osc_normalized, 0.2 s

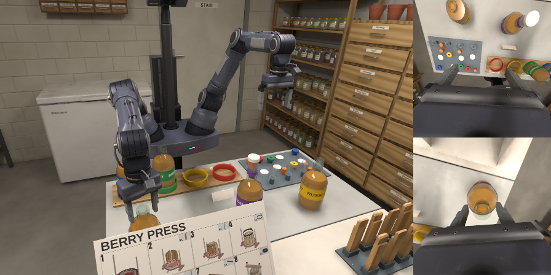R 678 -241 929, 3 1 -100, 31 -95 0, 63. L 484 301 1139, 0 0 -100, 0 -100 0, 110. Base. Camera 1269 -270 1447, -84 32 -43, 34 94 2

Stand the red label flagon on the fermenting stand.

[0.000, 0.000, 0.000, 0.000, 0.000, 0.000, 0.58, 0.000, 0.000, 0.000, 0.000, 0.000, 0.000, -1.00, 0.000, 0.000, 0.000]
